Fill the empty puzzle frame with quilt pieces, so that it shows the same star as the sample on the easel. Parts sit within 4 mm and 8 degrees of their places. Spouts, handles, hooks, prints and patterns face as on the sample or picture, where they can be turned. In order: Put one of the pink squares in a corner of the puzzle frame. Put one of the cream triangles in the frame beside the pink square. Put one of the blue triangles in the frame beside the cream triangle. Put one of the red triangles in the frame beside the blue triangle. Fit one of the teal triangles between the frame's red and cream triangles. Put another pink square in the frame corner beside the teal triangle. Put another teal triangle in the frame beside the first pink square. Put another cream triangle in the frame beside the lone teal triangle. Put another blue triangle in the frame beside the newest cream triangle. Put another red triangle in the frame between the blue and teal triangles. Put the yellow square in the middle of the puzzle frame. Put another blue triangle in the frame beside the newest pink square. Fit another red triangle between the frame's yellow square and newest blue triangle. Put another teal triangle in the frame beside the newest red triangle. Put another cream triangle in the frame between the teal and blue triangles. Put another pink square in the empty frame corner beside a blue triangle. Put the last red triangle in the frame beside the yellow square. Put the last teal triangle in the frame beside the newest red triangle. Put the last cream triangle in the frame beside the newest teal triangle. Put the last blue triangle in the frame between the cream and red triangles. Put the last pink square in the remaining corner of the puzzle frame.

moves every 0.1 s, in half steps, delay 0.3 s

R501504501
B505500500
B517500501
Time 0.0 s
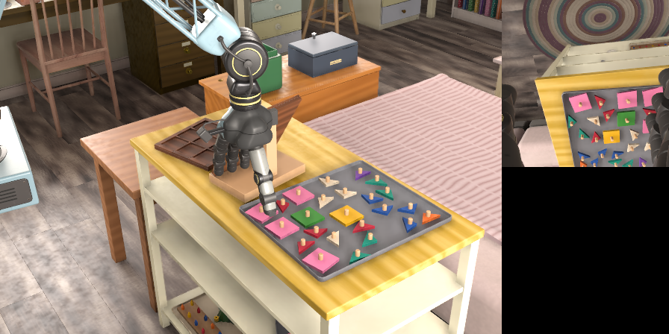C530 R491678537499600500457499590152t500408676i530590678m500590678r470590678e407533526

B534500501
B548500502
B555500502
B554500501
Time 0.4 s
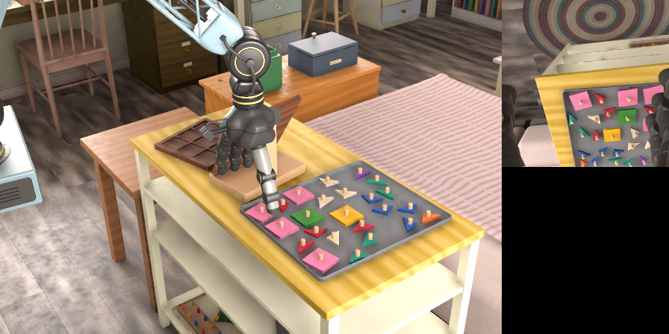C530 R494677539500600501458499591152t500408676i530590678m500590678r470590678e409533526

B547500500
B536500500
B521500499
hold
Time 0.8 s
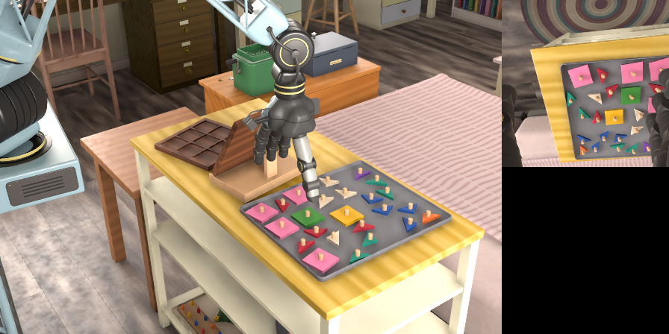C530 R515678549500600500457499590152t500408676i530590678m500590678r470590678e428533536

hold
R500500500
hold
hold
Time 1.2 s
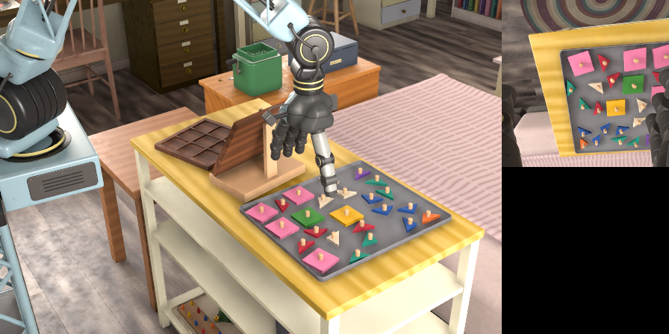C530 R521678552499600500457499590152t500408676i530590678m500590678r470590678e437533540

hold
Rt500496496i500511495m500501498r500511495
Rt500498498i500516492m500492502r500516492
Rt500522508i500516492m500484505r500516492
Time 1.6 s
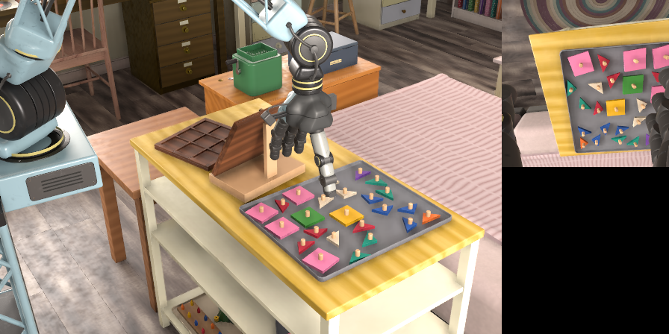C530 R521678552500600501457499590152t500408676i530590678m500590678r470590678e437533540

Rt500525509i500515491m500484505r500515491
Rt500525508i500515490m500483504r500515490
Rt500524505i500514489m500483503r500514489
Rt500519503i500513489m500483502r500513489
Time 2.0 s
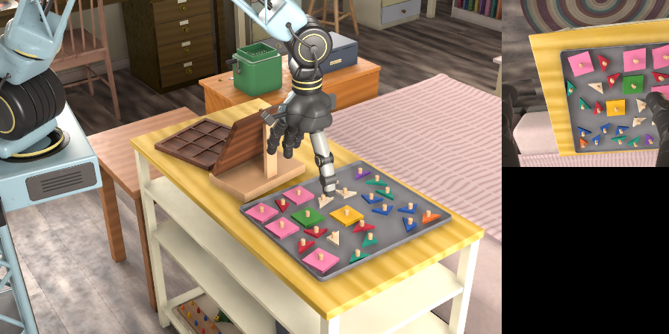C530 R521678552500600501457499590142t500415678i530606671m500580681r470606671e437533540

Rt500515502i500509492m500483501r500509492
Rt500512501i500505497m500483501r500505497
Rt500511500i500502499m500483500r500502499
Rt500510499m500483499
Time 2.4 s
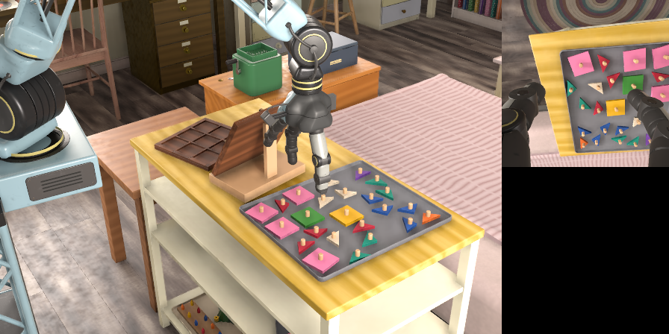C530 R521678552500600501457499590095t500441685i530623658m500560685r470623658e437533540

Rt500510498m500483498
Rt500510498i500500499m500487498
Rt500510497m500490497r500500499
R504504501t500510496i500502498m500493497
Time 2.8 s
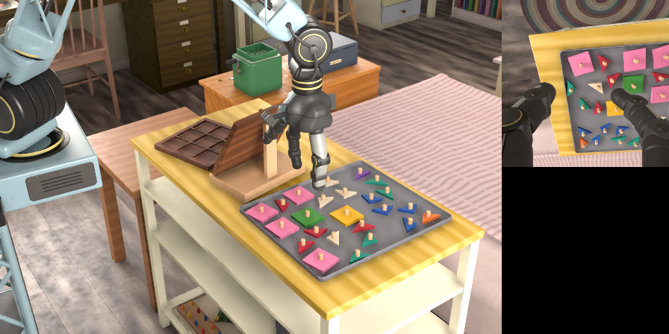C530 R521678552500600501457499590063t500453685i530626656m500539684r470626656e437533540

R506506503t500510496i500505495m500494497r500502498
Rt500510496i500505495m500494497r500505495
Rt500510495r500505495
Rt500508496i500504496r500504496
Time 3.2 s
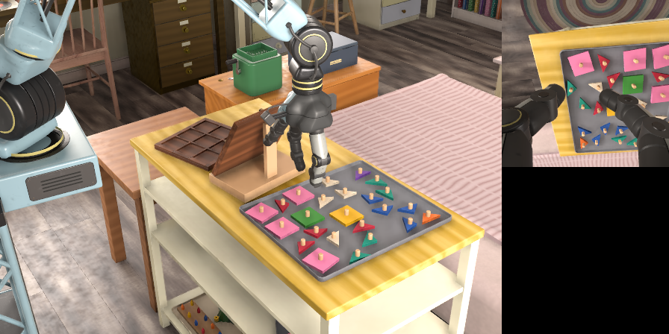C530 R521678552500600500457499590038t500465682i530623658m500526681r470623659e437533540

Ri500504496
hold
R501506501500504500500i500503497
R504514501500510500500
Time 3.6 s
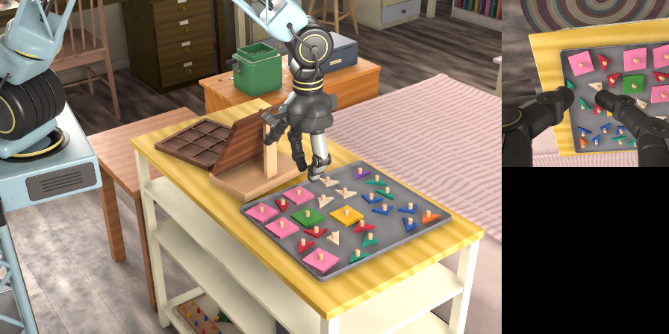C530 R521678553500600500457499590022t500476676i530625657m500521678r470625657e437534540

R509526503500520500500
R513540501500534500500i500502498
R513554501500546500500
R514566503500552500500
R516578504500554500500
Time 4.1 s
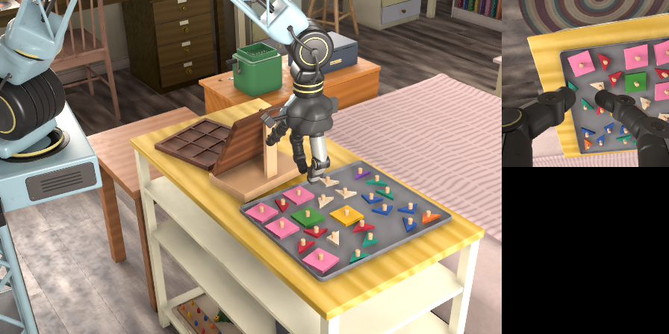C530 R522680553500600501464499593021t500477676i530626656m500521678r470625656e439535541

R517582503499556499500
R516584504499558499500
R516584504499558499500
R516586504500556500500
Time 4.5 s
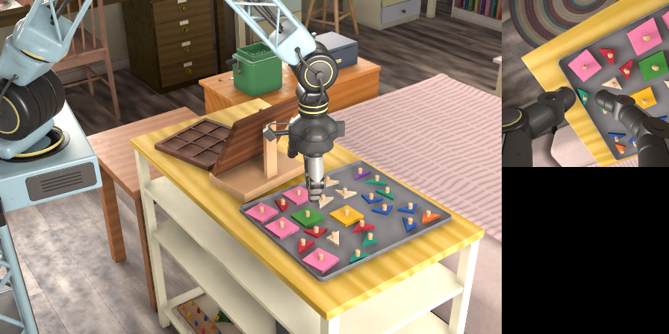C530 R524693553499600501499499600021t500477676i530626656m500521678r470625656e448540543

R514582503500554500500
R514574503500550497500
R511562503500540497500
R509548503499528499500
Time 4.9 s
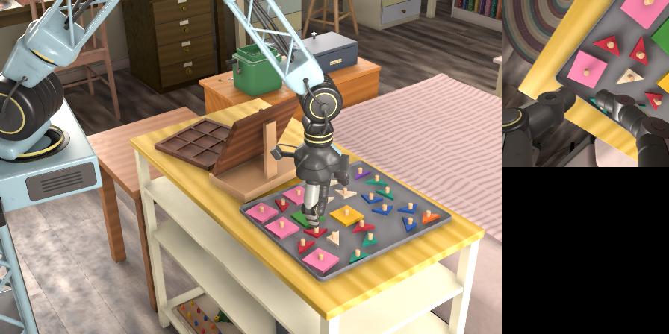C530 R527710554499600500540500592021t500477676i530626656m500521678r470625656e461549549

R507534501500518500500
R504520501
hold
R501504501
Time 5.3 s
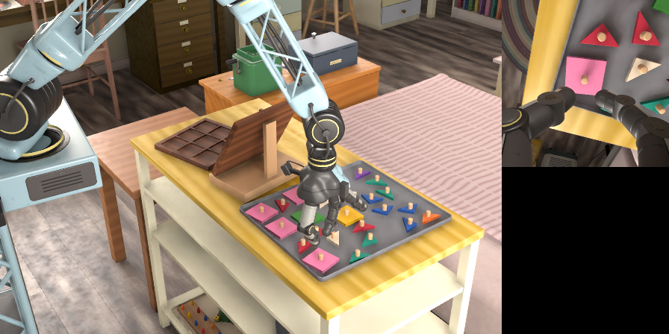C530 R529723554500600500566500575021t500477676i530626656m500521678r470625656e469557553

hold
hold
hold
R501506501
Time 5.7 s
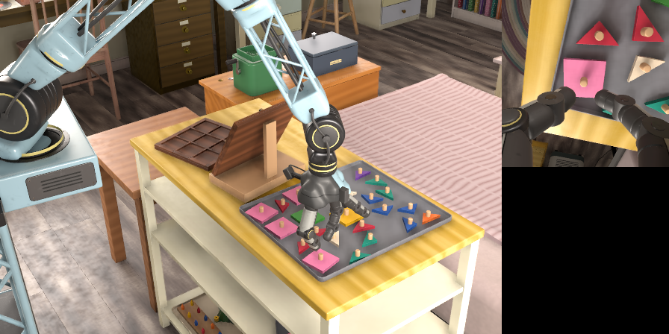C530 R530725554500600500568500573021t500477676i530626656m500521678r470625656e471559554

R501510501
R503514500500502500500
R503514500
R503514500
R500514500
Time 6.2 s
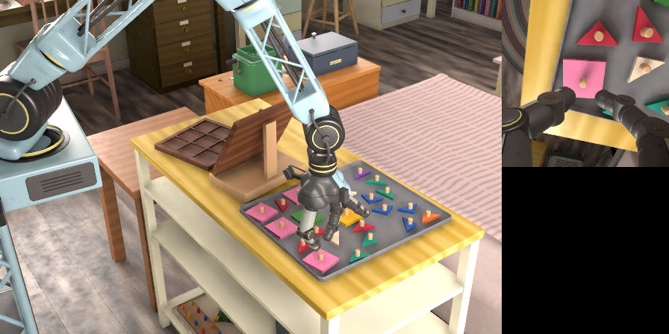C530 R530726554500600500568500573021t500477676i530626656m500521678r470625656e471559554

R500516500
R501516501
R503516500
R501514501
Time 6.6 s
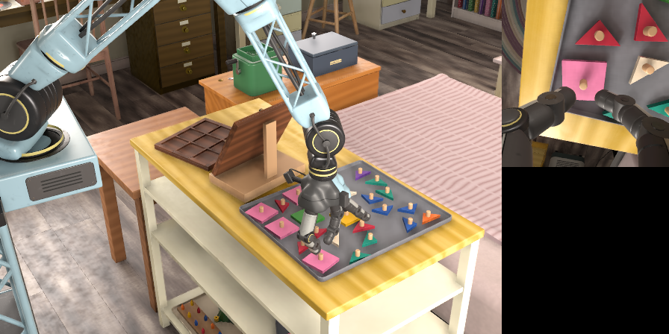C530 R530728554500600500569500573021t500477676i530626656m500521678r470625656e472560554

R501514501
R501514501
R503514500
R503514500
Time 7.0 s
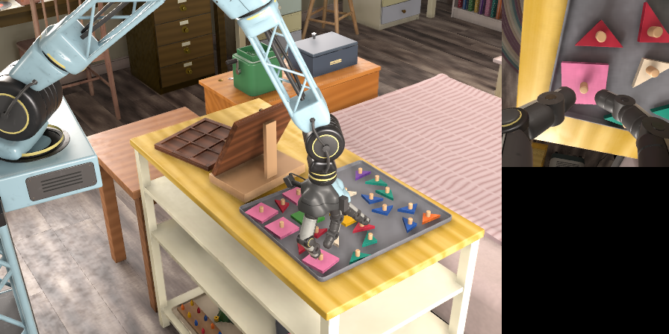C530 R530731554500600500569500573021t500477676i530626656m500521678r470625656e474562553

R501514501
R501516501
R501514501
R501510501
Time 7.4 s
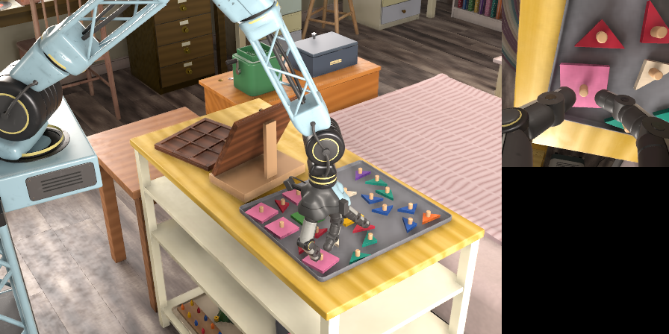C530 R530733554500600500569500573021t500477676i530626656m500521678r470625656e475564553

R501508501
R501504501
Rt500501500
hold
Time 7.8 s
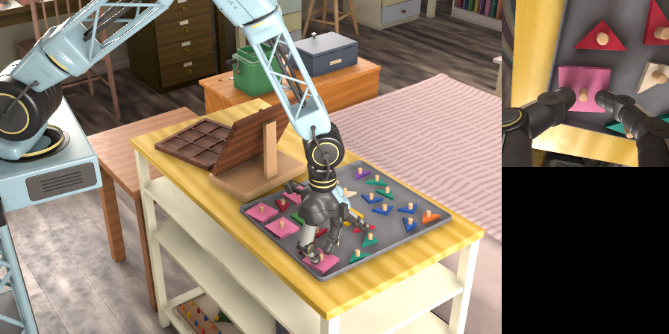C530 R530735554500600500569500573021t500477676i530626656m500521678r470625656e476565554

hold
hold
hold
R501502501
R503502503499502501500t500499500
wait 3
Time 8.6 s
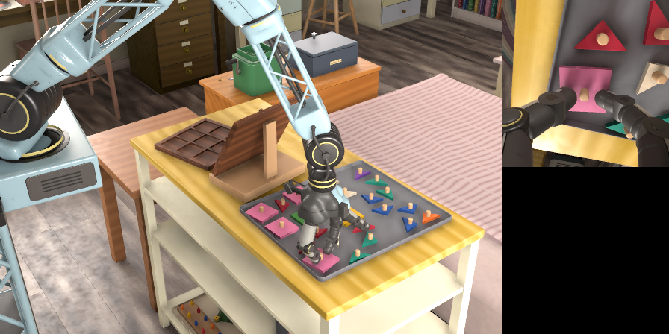C530 R530735554500600500569500573020t500478676i530626656m500521678r470625656e476565554

hold
hold
Rt500506500m500492500
hold
Rm500491500
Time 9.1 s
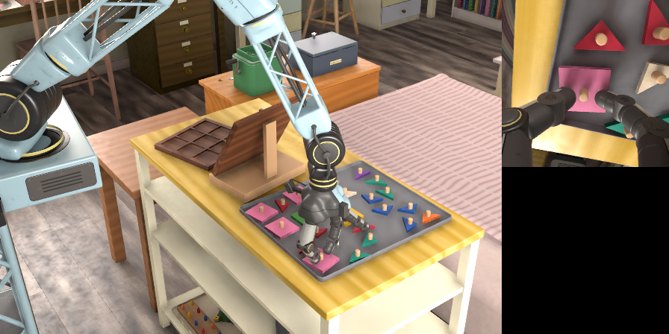C530 R530735554499600500569501572021t500477676i530626656m500521678r470625656e476565555

Rt500503500
Rt500502500m500495499
Rt500503499m500493498
Rt500505499m500491497
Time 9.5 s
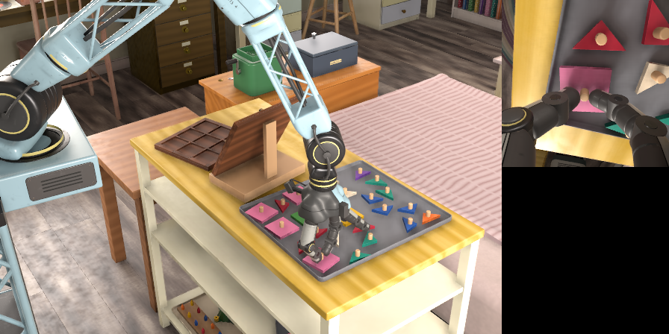C530 R530735554500600500569501572009t500482676i530626656m500514679r470625656e476565555

Rt500506498m500490496
Rt500507498m500489495
Rt500508498m500488495
Rt500509497m500488494
hold
R501502501
R501500501
R501492501
R501478501
R503462503
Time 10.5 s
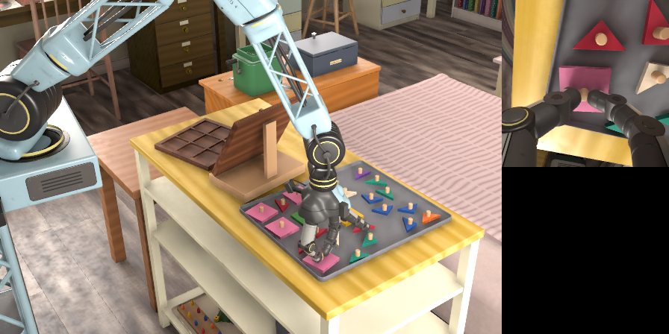C530 R530735554499600500569501572006t500483676i530626656m500512678r470625656e476565555

R506450511
R512446528500500500500
R522450555
R534458577
